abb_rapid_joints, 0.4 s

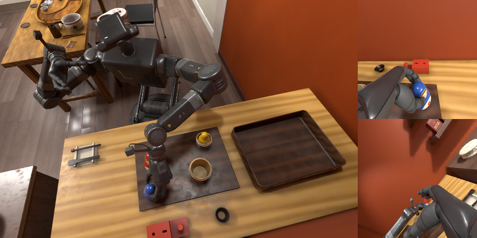R joints 92 38 -11 141 -114 79 -46, 418 -75 345, 14 99 6, 99 -14 -5, 96, tips 15 -12 123, 21 106 124, 4 106 125, -13 107 122, -28 104 102. L joints -33 138 53 93 73 -55 113, 716 253 83, 36 -36 -86, -70 -71 0, 37, tips 15 -22 124, 24 -73 125, 6 -75 125, -10 -41 57, -21 -41 52. Torso joints 80. Base. Camera 825 419 795, -52 -14 -85, -18 98 -5
T_ROB_R: MoveAbsJ [91.7,37.6,-11.2,141.0,-113.6,78.8,-45.7], vmax, fine, tool0;
T_ROB_R: g_MoveTo 96.0;
T_ROB_R: Set_thumb [14.9,-12.0,123.1];
T_ROB_R: Set_index [21.1,105.6,124.2];
T_ROB_R: Set_middle [3.9,106.3,125.3];
T_ROB_R: Set_ring [-12.6,106.7,121.6];
T_ROB_R: Set_little [-28.2,104.4,102.2];
T_ROB_L: MoveAbsJ [-32.6,137.7,52.7,92.9,73.2,-54.7,112.7], vmax, fine, tool0;
T_ROB_L: g_MoveTo 37.3;
T_ROB_L: Set_thumb [15.3,-21.8,124.0];
T_ROB_L: Set_index [23.8,-73.4,125.2];
T_ROB_L: Set_middle [6.1,-74.7,124.7];
T_ROB_L: Set_ring [-9.5,-40.9,57.4];
T_ROB_L: Set_little [-21.4,-40.6,52.3];
Set_torso [79.8];
Set_base [0.0,0.0,0.0];

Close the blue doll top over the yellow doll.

T_ROB_R: MoveAbsJ [91.7,37.6,-11.2,141.0,-113.7,78.8,-45.7], vmax, fine, tool0;
T_ROB_L: MoveAbsJ [-20.2,128.3,50.9,104.0,75.0,-65.2,114.1], vmax, fine, tool0;
T_ROB_L: g_MoveTo 22.5;
T_ROB_L: Set_thumb [18.1,-50.0,115.2];
T_ROB_L: Set_index [22.2,-59.3,122.2];
T_ROB_L: Set_middle [5.9,-60.0,120.2];
T_ROB_L: Set_ring [-10.1,-41.5,56.7];
T_ROB_L: Set_little [-21.5,-41.9,51.1];
Set_base [-0.2,0.0,0.0];
